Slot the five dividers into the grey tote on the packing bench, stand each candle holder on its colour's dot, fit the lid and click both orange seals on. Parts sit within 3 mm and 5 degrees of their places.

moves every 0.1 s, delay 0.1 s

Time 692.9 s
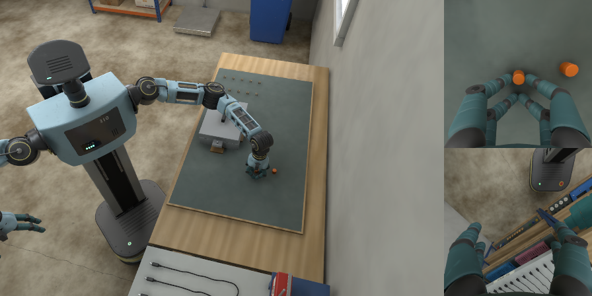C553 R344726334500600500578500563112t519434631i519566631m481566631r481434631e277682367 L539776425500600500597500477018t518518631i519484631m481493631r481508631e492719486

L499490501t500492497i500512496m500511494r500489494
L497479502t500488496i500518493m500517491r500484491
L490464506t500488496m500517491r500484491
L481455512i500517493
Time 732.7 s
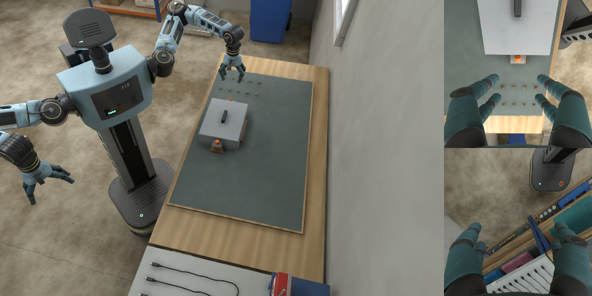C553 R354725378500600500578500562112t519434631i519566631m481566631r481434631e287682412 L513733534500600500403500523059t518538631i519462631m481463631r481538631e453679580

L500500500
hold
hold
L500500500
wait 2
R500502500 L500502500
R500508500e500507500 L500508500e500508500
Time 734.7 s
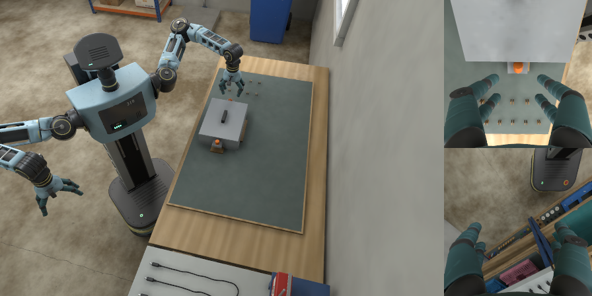C553 R354747378500600500578500562112t519434631i519566631m481566631r481434631e287704412 L514755533500600500403500523059t518538631i519462631m481462631r481538631e453701580

hold
L499506498t500488500i500512500m500512500r500488500
L498512495500501500500
L498516494t500488500i500512500m500512500r500488500
L498516494t500498499i500504499m500504499r500496499
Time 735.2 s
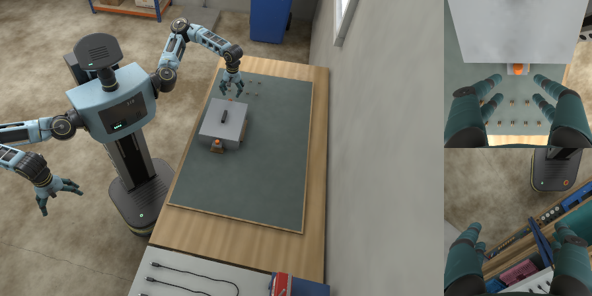C553 R354747378500600500578500562112t519434631i519566631m481566631r481434631e287704412 L513757532500600500403500523044t518529631i519469631m481469631r481531631e454701580

L499514497t500494499i500510498m500510498r500490498
L499511499t500498499i500503499m500503499r500497499
L500508500t500493499i500508498m500509498r500492498
L499505500t500499500i500501500m500502500r500499500
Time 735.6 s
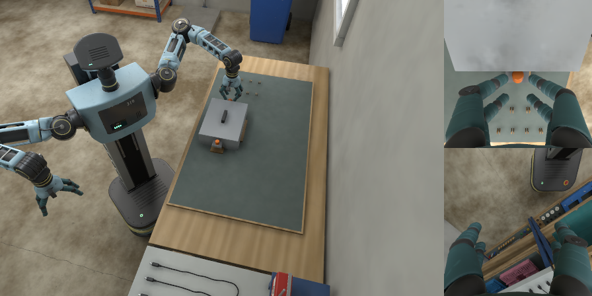C553 R354747378500600500578500562112t519434631i519566631m481566631r481434631e287704412 L513762531500600500403500524029t518523630i519478630m481478630r481522630e454702580

Lt500495499i500508498m500508498r500492498
Lt500502501i500497502m500497501r500503502
L500500500
Lt500498501i500501502m500501502r500499502
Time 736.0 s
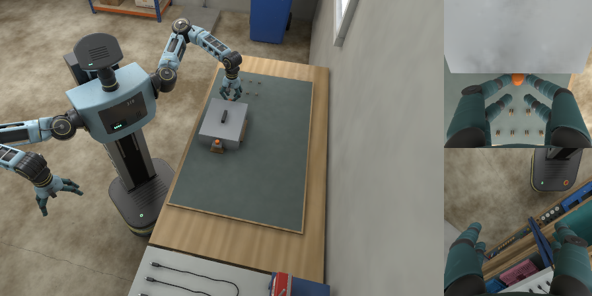C553 R354747378500600500578500562112t519434631i519566631m481566631r481434631e287704412 L513763531500600500403500524021t518520630i519482629m481483629r481518629e454702580

Lm500503501
Lt500496500i500505500r500495500
Lt500495500i500505500m500505500r500495500
Li500505500m500505500r500495500
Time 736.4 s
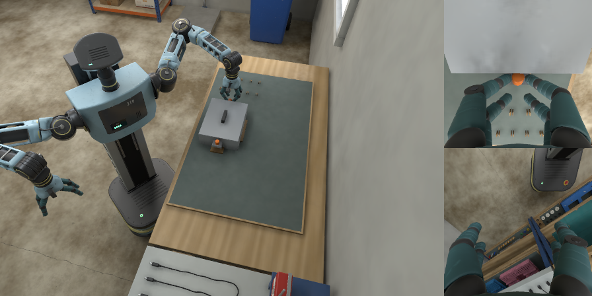C553 R354747378500600500578500562112t519434631i519566631m481566631r481434631e287704412 L513763531500600500403500524019t518518631i519483631m481483631r481517631e455702580

Lt500498500i500501500m500505500r500495500
Lt500501500m500505500r500495500
Li500500499m500505500r500495500
Lm500505500r500495500
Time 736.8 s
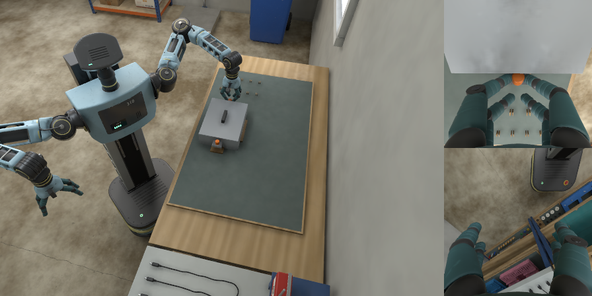C553 R354747378500600500578500562112t519434631i519566631m481566631r481434631e287704412 L513763531500600500403500524018t518517631i519483632m481489631r481511631e455702580

Lm500505500r500495500
Lm500505500r500495500
Lt500495499i500507498m500505498r500495498
Lt500491497i500514495m500511494r500489494
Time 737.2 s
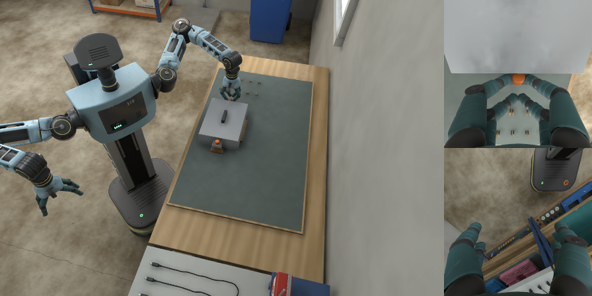C553 R354747378500600500578500562112t519434631i519566631m481566631r481434631e287704412 L513763531500600500403500524018t518517631i519483631m481493631r481507631e455702580

Lt500488495i500519492m500516490r500484490
Lm500515491
Lt500489496m500516492r500484492
Li500519492
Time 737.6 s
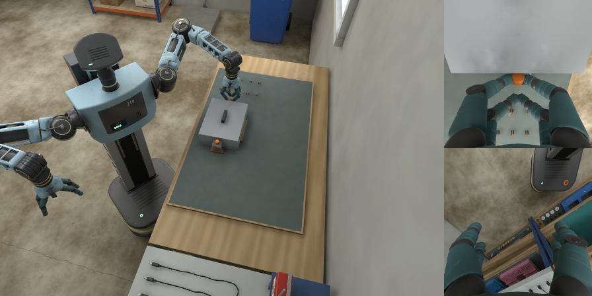C553 R354747378500600500578500562112t519434631i519566631m481566631r481434631e287704412 L513763531500600500403500524014t518514630i519485631m481495630r481505630e455702580

hold
Lt500493498i500513495m500510495r500489495
Lt500496499i500509497m500506497r500494497
L500499500
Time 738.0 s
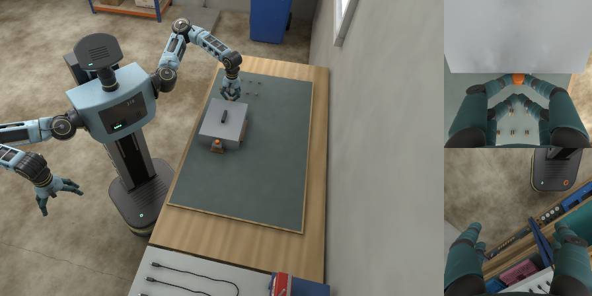C553 R354747378500600500578500562112t519434631i519566631m481566631r481434631e287704412 L513763531500600500403500524014t518515630i519485631m481495630r481506630e455702580

L500497500
L500494501499500500500i500509497
L500492501497500500500
L500492502492500501500
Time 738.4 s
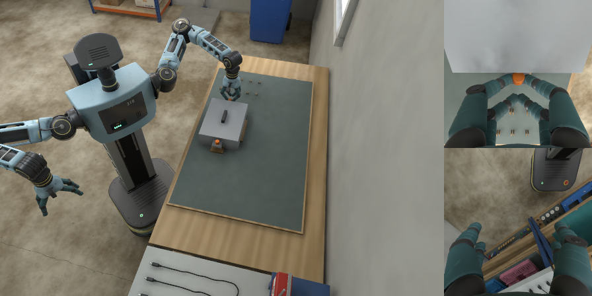C553 R354747378500600500578500562112t519434631i519566631m481566631r481434631e287704412 L513762531500600499403500524015t518515631i519485631m481494630r481506630e454702580

L500495504487500503500
L501498505483500504500e490517507
L501500505481500505500e491526509
L501501504480500505500e493529508
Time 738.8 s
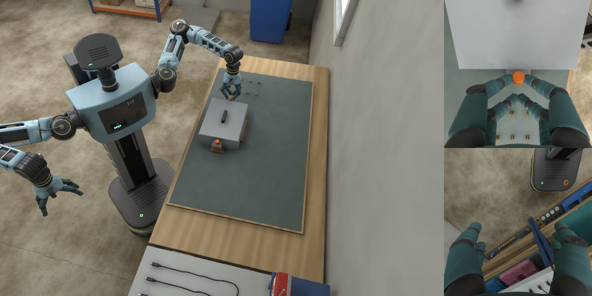C553 R354747378500600500578500562112t519434631i519566631m481566631r481434631e287704412 L513760532496599484403500524015t518515631i519485631m481494630r481506630e451707582

L501501504480500505500e493529507
L501502504480500505500e495529505
R500500500 L500502503480500505500e495529504
L500504501480500505500
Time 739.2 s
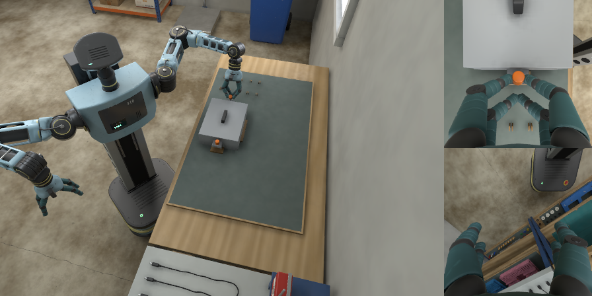C553 R354747378500600500578500562112t519434631i519566631m481566631r481434631e287704412 L514760533491592463403500524015t518515631i519485631m481494630r481506630e449715584

L500504500480500505500e498524502
L500504500480500505500e499531500
L500504501480500504500e502545497
L500503501484500503500e501541496
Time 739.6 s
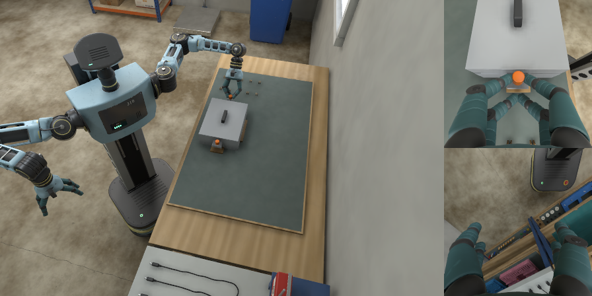C553 R354747378500600500578500562112t519434631i519566631m481566631r481434631e287704412 L514762532485580441403500524015t518515631i519485631m481494630r481506630e448724584

L500503500490500502500
hold
L499500499
hold
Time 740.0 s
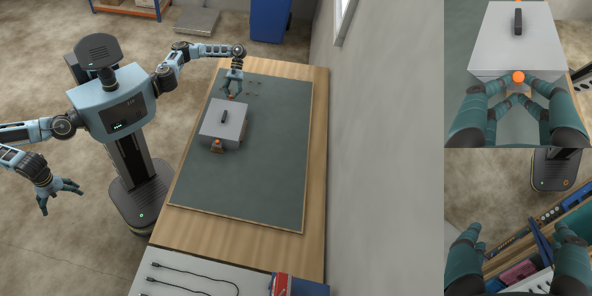C553 R354747378500600500578500562112t519434631i519566631m481566631r481434631e287704412 L514762532483569430403500524015t518515631i519485631m481494630r481506630e448735583

hold
hold
L500503500e501505499
L500506500e501509498
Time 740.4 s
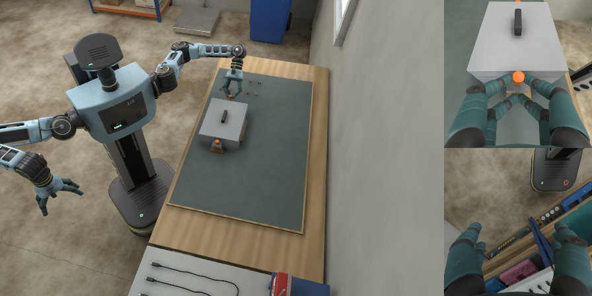C553 R354747378500600500578500562112t519434631i519566631m481566631r481434631e287704412 L514762532483569430403500524015t518515631i519485631m481494630r481506630e448735583

L500509500e501513497
L499509500e501512497
L499509500e499509498
L499507500e500508498
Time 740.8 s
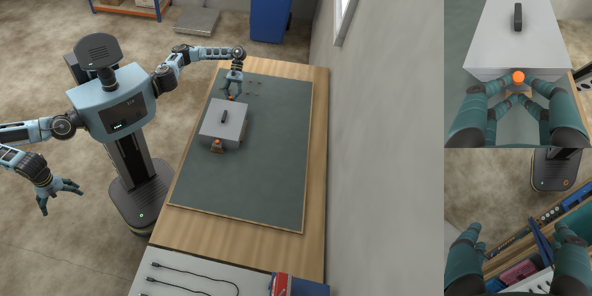C553 R354747378500600500578500562112t519434631i519566631m481566631r481434631e287704412 L514765532483569430403500524015t518515631i519485631m481494630r481506630e449739583

L500506500e500507498
L500504500
hold
hold
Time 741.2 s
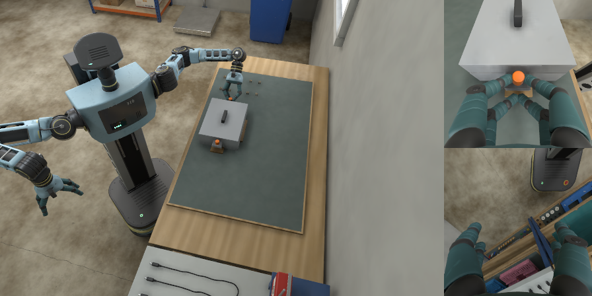C553 R354747378500600500578500562112t519434631i519566631m481566631r481434631e287704412 L514767532483569430403500524015t518515631i519485631m481494630r481506630e448741582

hold
Lt500497500i500505499m500503499r500497499
Lt500501500i500501500m500499500r500499500
Lt500502500i500498500m500498500r500502500
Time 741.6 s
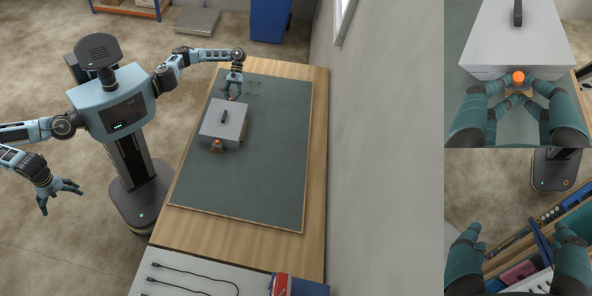C553 R354747378500600500578500562112t519434631i519566631m481566631r481434631e287704412 L514767532483569430403500524015t518516631i519484631m481494631r481506631e448741582

Lt500504500i500496500m500496500r500504500
Lt500507500i500492500m500488500r500513500
Li500494500m500488500
Lt500501500i500498500r500510500
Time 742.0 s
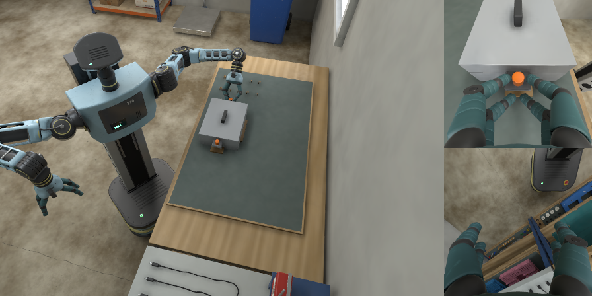C553 R354747378500600500578500562112t519434631i519566631m481566631r481434631e287704412 L514767532483569430403500524028t518523631i519478631m481484631r481516631e448741582

Lm500495500
L500498500504500499500
L500495500511500498500
L500491500517500496500
